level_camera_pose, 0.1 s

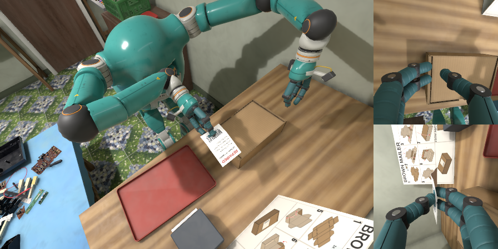R -1 494 307, 56 38 -74, -23 93 30, 0, tips 0 -7 145, 12 5 145, -12 4 146. L 280 519 425, -8 97 -24, -78 -21 -59, 13, tips 0 16 146, 12 -14 146, -12 -14 146. Base. Camera 1523, -13 81 57, 99 16 0
R500624327556538426477593530000t500500500i500500500m500500500 L570630356492597476422479441013t500500500i500500500m500500500 B500500500

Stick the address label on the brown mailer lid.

R509623338555540427476592532000t500522486i500485491m500482490 L570630356492597477422479441013m500499500
